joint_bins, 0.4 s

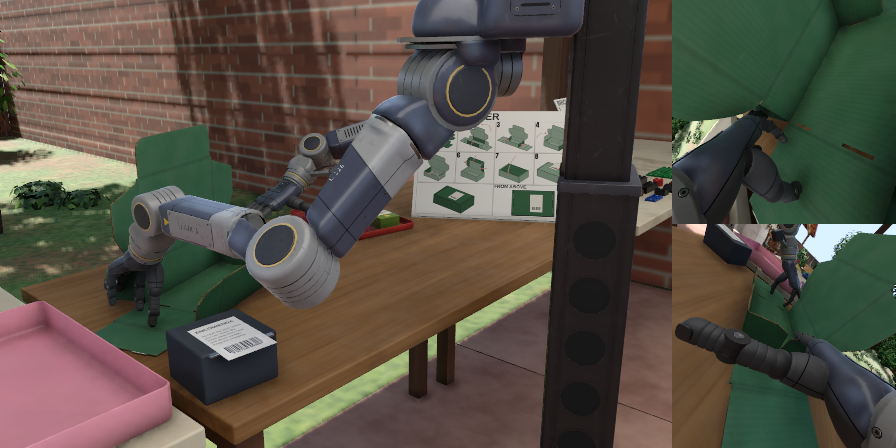R joints 56 67 -101 71 120 -46 -72, 535 -186 815, 9 19 -98, 40 89 21, 96, tips 123 4 33, 26 143 98, 4 155 100, -12 142 101, -38 122 87. L joints 42 50 -71 70 50 -53 -16, 609 193 797, 7 8 -99, -83 55 -1, 92, tips 14 -7 124, 21 -83 125, 5 -146 105, -17 -144 98, -27 -88 109. Torso joints 565. Base. Camera -80 1062 1255, 34 -90 -28, -94 -34 -3

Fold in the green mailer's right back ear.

128 128 128 128 128 128 128 255 128 128 128 128 128 128 128 127 128 123 132 124 128 128 128 128 128 128 128 128 128 128 255 128 128 128 128 128 128 130 119 117 128 127 127 128 128 128 128 128 128 128
